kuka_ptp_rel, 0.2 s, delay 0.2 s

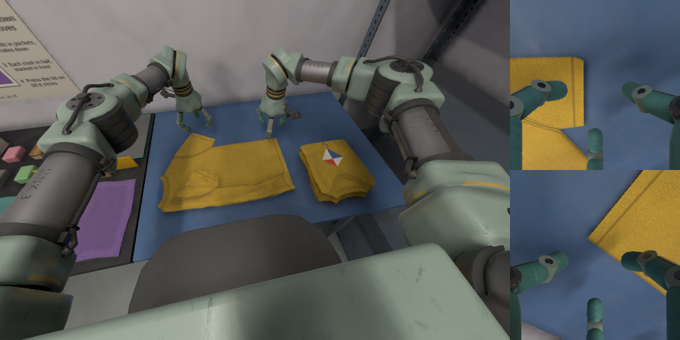R joints 89 28 -98 74 -122 92 102, 625 -186 65, 13 -1 -99, -13 99 -2, 61, tips 0 -39 147, 33 19 147, -34 19 147. L joints 86 3 -94 31 -117 91 1, 703 90 64, 14 -4 -99, 99 -1 14, 63, tips 0 39 147, 34 -20 147, -34 -19 146. Torso joints 327. Base. Head -12 54. Camera 99 -15 551, 56 -12 -82, -20 -98 0

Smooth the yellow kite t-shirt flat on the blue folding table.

R: PTP_REL {A1 -0.31, A2 -0.27, A3 0.37, A4 -0.46, A5 -0.23, A6 0.49, A7 3.16}
R: GRIP(59.1)
L: PTP_REL {A1 -0.31, A2 0.75, A3 0.98, A4 0.94, A5 -0.14, A6 -0.28, A7 8.40}
L: GRIP(61.1)
